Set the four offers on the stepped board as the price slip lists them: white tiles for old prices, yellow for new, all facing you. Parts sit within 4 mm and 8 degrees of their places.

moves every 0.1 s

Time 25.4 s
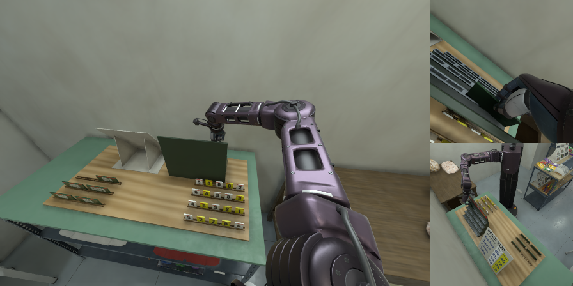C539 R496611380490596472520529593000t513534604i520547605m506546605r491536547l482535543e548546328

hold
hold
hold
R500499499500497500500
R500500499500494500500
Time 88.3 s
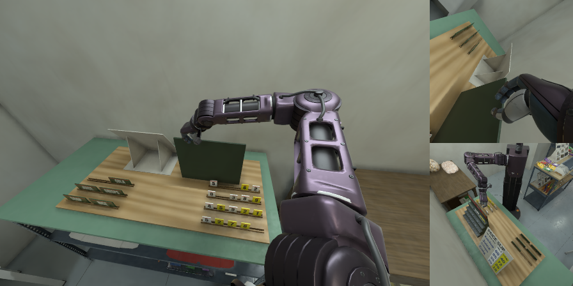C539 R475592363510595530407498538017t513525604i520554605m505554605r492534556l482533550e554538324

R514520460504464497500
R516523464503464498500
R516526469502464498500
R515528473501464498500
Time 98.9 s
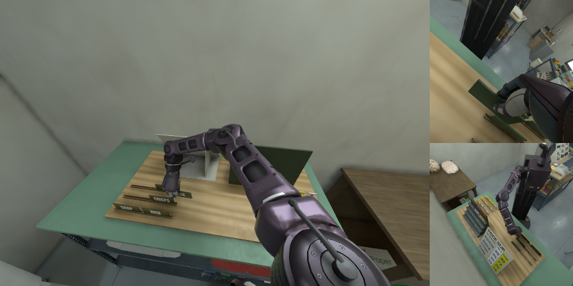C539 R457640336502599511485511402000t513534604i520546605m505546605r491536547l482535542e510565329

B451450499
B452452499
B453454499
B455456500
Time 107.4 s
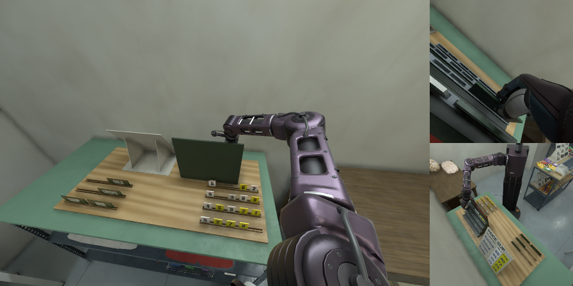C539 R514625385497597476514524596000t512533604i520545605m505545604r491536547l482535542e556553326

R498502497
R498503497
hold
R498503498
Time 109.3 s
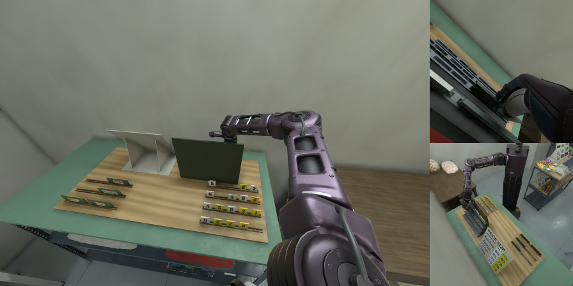C539 R514625385501597475516525596000t512533605i520546605m505546605r491536547l482535542e554553326

R499503498
R498504499
R498504499
R498504498
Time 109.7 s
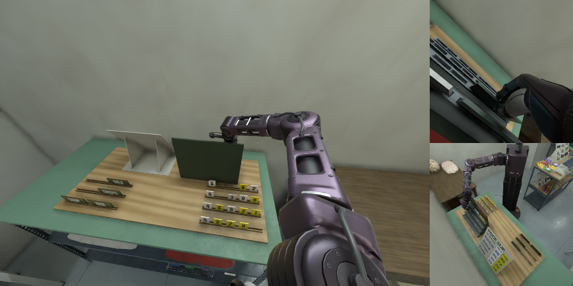C539 R514626385501597475516524596000t512533605i520545605m505545605r491536547l482535542e554553327

R498504498500499499500
hold
R499500500500500500500
R499500499
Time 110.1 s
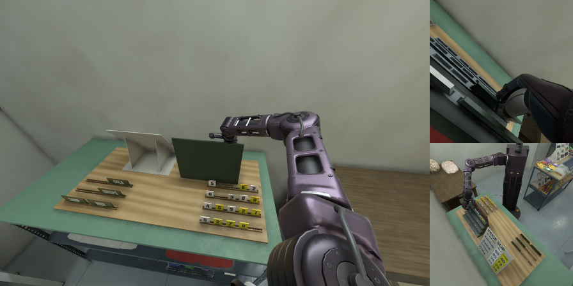C539 R514626385502597475515524596000t513533605i520545605m505545604r491536547l482535542e554553327

hold
R498500498
hold
hold
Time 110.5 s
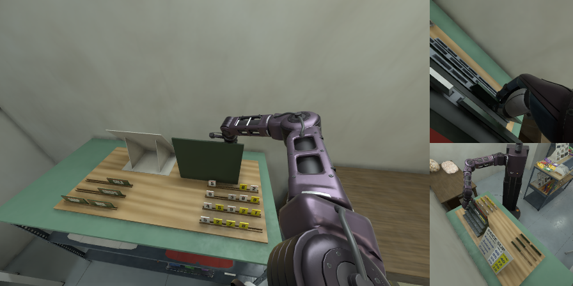C539 R514626385502597475516524596000t513533605i520545605m505545605r491536547l482535542e554553327

R499499499
hold
hold
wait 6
Rt502508497i499497499m500498499
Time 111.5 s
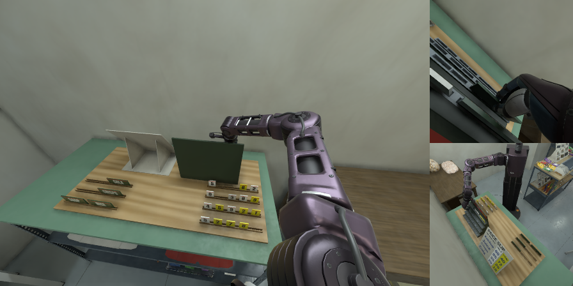C539 R514626385502597475516524596000t513533605i520545605m505545605r491536547l482535542e554553326

Rt500502500i500499500m500499500
Rt500498500i500502500m500502500
Rt500497500i500504500m500504500
Rt501493499i500507500m500507500r500500501l500500501
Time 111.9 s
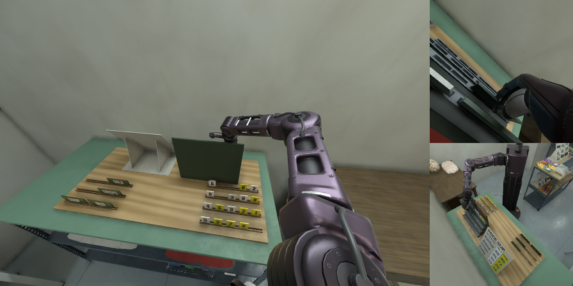C539 R514626385502597475515524596006t512530605i520548605m505548605r491536547l482535543e554553326

Ri500507500l500499503
Rt500496500i500504501r500498505l501498503
Ri500501500r500499503l500499503
hold
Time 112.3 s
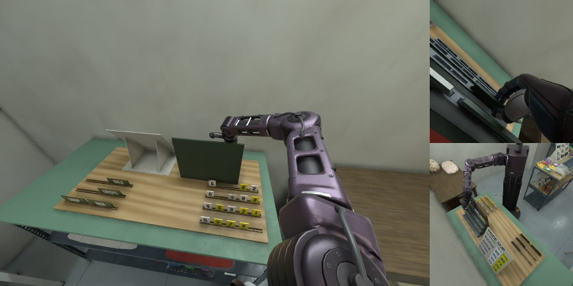C539 R514626385502597475515524596016t513525605i520553605m505553605r491534551l481533546e554553326

Rr500500502l500500501
R500499499i500501500m500501500l500500501
Rl501500501
Rr500500502l501500501
Rl500500501
Rr500500502l500500501
Rl500500501
R499493498l500500501
R499484498
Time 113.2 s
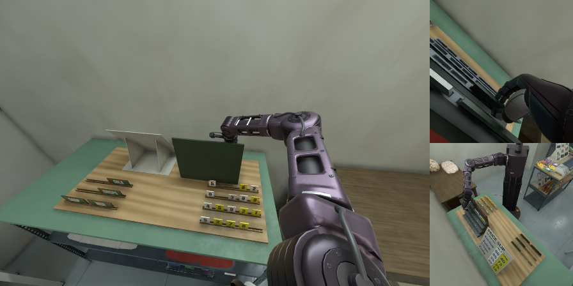C539 R514625385502597475516524596017t513525605i520554605m505554605r491534555l482533549e554553326

R499470499501498500500l501500501
R500457501501497501500
R501445501503492503500
R502436500505487505500
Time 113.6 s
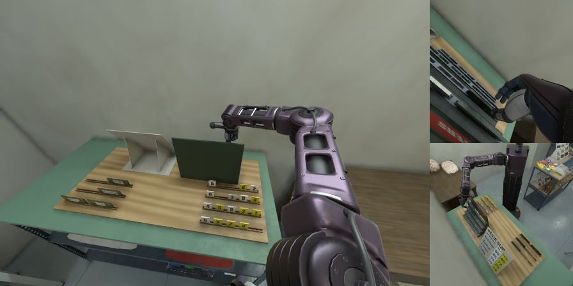C539 R514610385501597477510523597017t513525605i520554605m505554605r491534555l482533550e559549324

R505437491505479506500e530488483
R506445479505472506500e535495479
R507462466504466505500e538503476
R507480457502464503500
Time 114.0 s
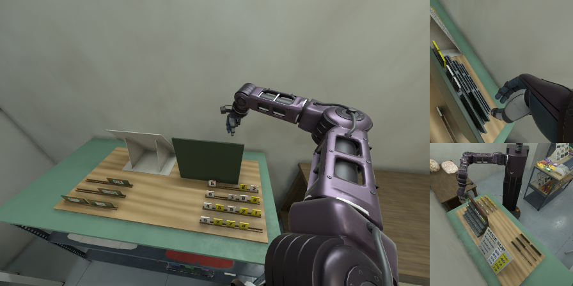C539 R516589379500599485475515596017t513525605i520554605m505554605r491534555l482533550e572546317

R507496454500463502500
R506506453499462501500
R506515454499462500500
R506520456499462499500i500501500m500501500
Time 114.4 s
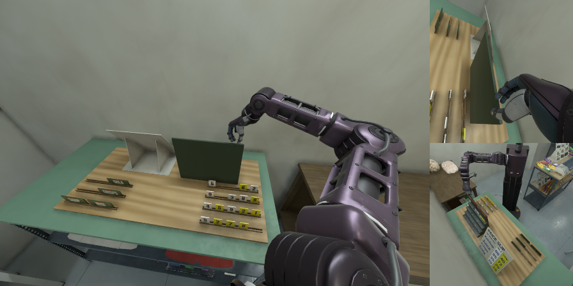C539 R519590362506599487432514572017t513525605i520554605m505554605r491534555l482533550e583553308

R507525460498463498500
R507529464498463497500
R506532468498463497500
R506534471498463497500
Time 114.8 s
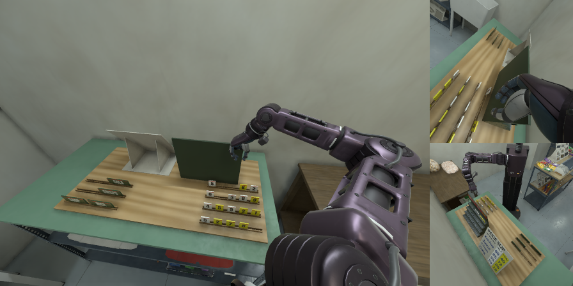C539 R523601348515598491406517530018t513525605i520555605m505555605r491534555l482533550e587558302

R506535475499463496500
R507536479500463496500
R506536483501463496500
R506535486501463497500
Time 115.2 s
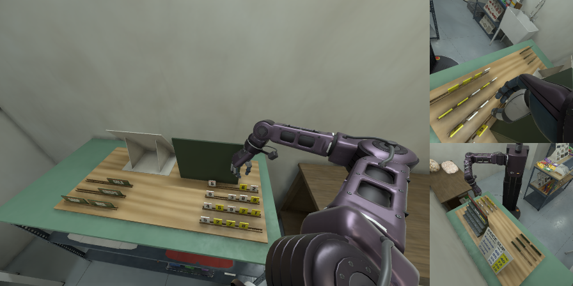C539 R526615340522597501404522481018t513525605i520555605m505555605r491534555l482533550e587558303

R506534489501463498500
R506533493502463498500
R506533496502463499500
R505532498502463499500
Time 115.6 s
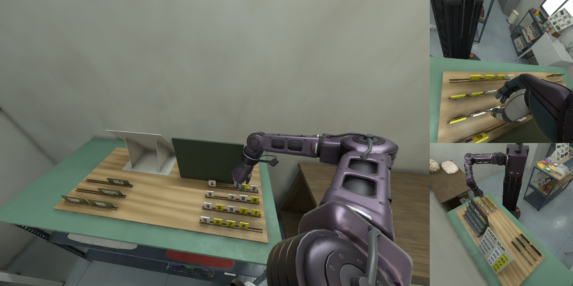C539 R528627337522597512422525443018t513525605i520555605m505555605r491534555l482533550e582558308

R505532501502463500500
R505531503503463500500
R505530504502466501500
R504529504502469501500
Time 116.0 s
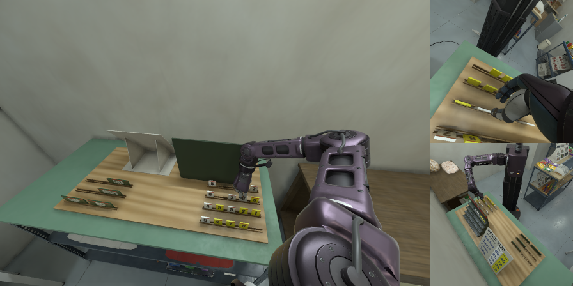C539 R531641338511596525463527411018t513525605i520555605m505555605r491534555l482533550e576559314

R503526504501477501500
R502522503501484500500
R501514501501491500500
R500506500
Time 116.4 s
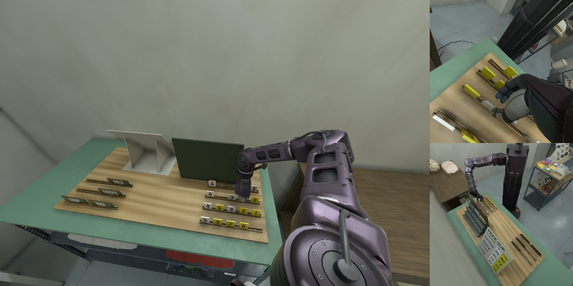C539 R531650340504596527486528405018t513525605i520555605m505555605r491534555l482533550e571562318

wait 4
R499500499
hold
hold
R499499499
hold
hold
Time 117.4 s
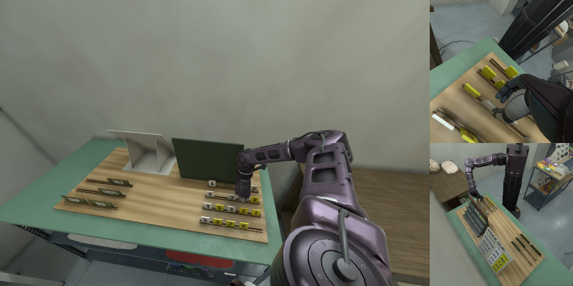C539 R531650340504596528486528405018t513525605i520555605m505555605r491534555l482533550e570562318

R499507500
R499515501
R499519501499500500500
R499516500
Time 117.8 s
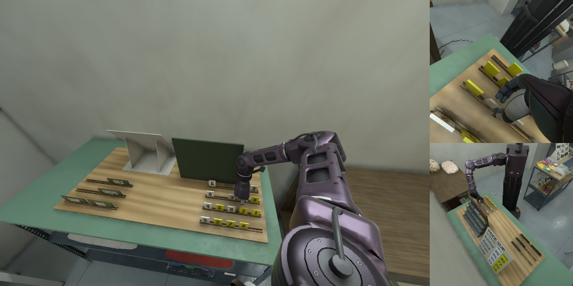C539 R531656341504596527486527405018t513525605i520555605m505555605r491534555l482533550e568564319

R500510499
hold
hold
Rt500506499i500496500m500496500
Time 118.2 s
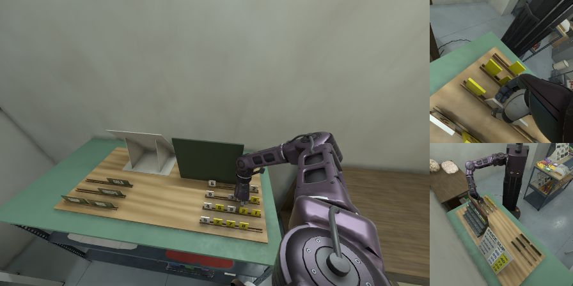C539 R531658341503596527486527405017t513525605i520555605m505555605r491534555l482533550e567565320

hold
Rt500505500i500496500m500496500
Rt500503500i500496500m500496500
Rt500503500i500496500m500496500
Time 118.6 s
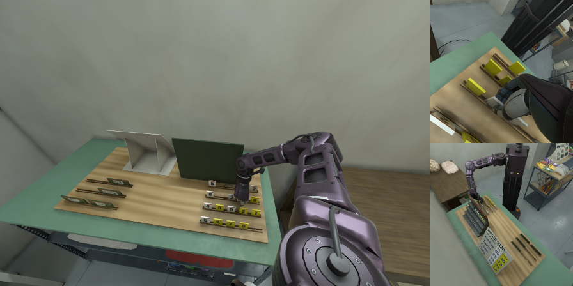C539 R531658341503596527486527405006t513531604i520549605m505549605r491534555l482533550e567565320

Rt500504500i500495500m500495500
Ri500495500m500495500
Rt500499500i500495500m500499500
Rt500504498i499499499m500499499
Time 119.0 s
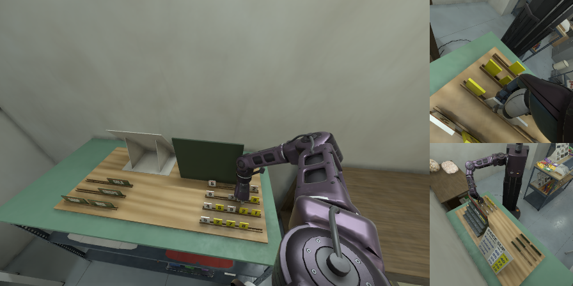C539 R531658341503596527486527405003t513530605i520545606m506546605r491534555l482533550e567565320

Rt501510496i499498498m499498498r500500498l500500498
R499498499t501512496m499497498
R499492499t501510497i499496498m500496498r500500498
R499484499t501508497r500500498l501500498
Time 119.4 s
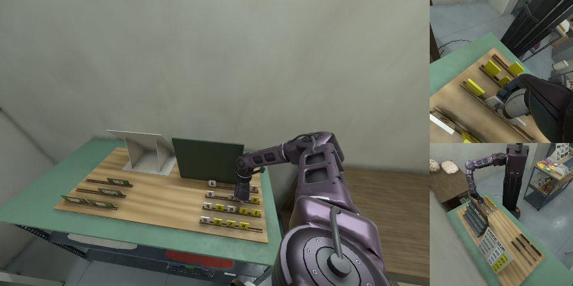C539 R531656340503596527486527405000t513534604i520547605m505547605r491534553l482533548e567564320

R499475498r500500498
R499469496r500500498l500500498
R499471495
R499477496r500500498l500500498
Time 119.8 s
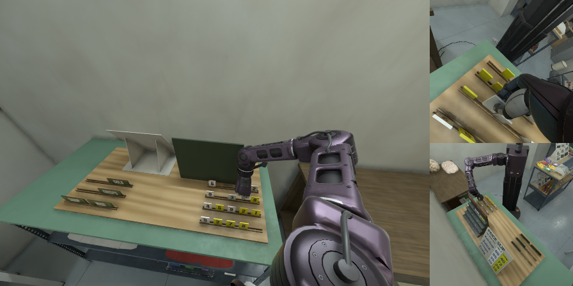C539 R531645339503596527486527405000t513534604i520546605m506546605r492534551l482533546e572561317

R499487498
hold
Rt501507498r500501498l500501499
hold
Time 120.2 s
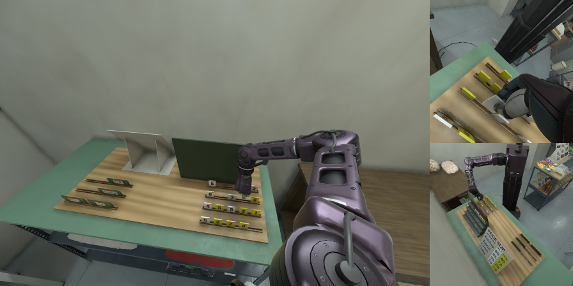C539 R531643339503596527486527405000t513534604i520546605m506546605r492534549l482534544e574560316

hold
hold
R498493498500504500500r500501499l500501499
R496485497500510500500
R493479497500518499500
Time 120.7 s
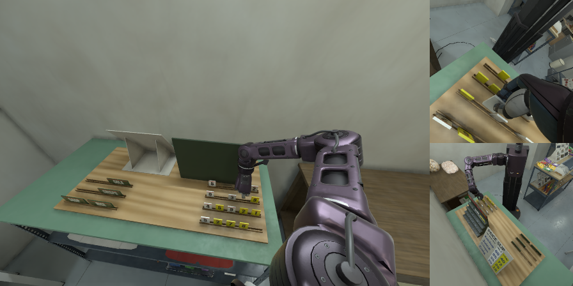C539 R530641339505596527481527406000t513534604i520546605m506546605r492536548l482535543e575560315

R490477497500524499500
R488477498499530499500
R487475499499535499500
R486474500498537499500
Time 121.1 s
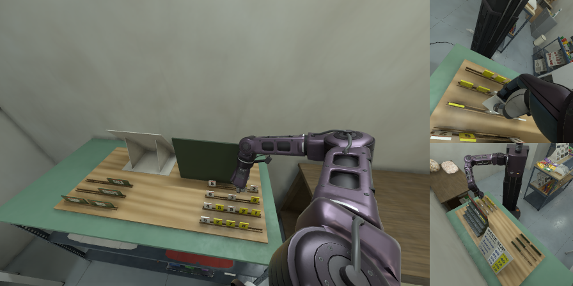C539 R527631338516596522447527419000t513534604i520546605m506546605r492536547l482535543e578558312

R485473501498537499500
R484471503497537500500
R484470505497537500500
R483467508497538501500
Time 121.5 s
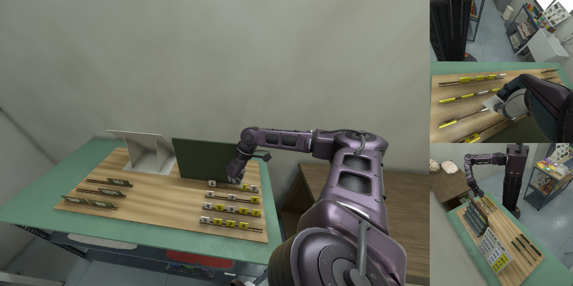C539 R521620339524597508415525453000t513534604i520546605m506546605r492536547l482535543e580557310

R482464510497538501500
R482462513497537502500
R482461516497537502500
R481460520497537503500
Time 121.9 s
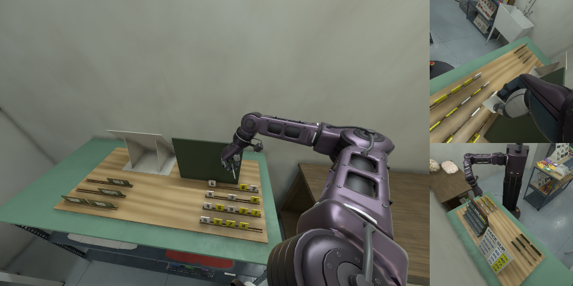C539 R515606344522597492403522499000t513534604i520546605m506546605r492536547l482535543e580555310

R480460523497537503500
R481462526498537503500e489488508
R481464530499537503500e486484510
R481467534500537503500
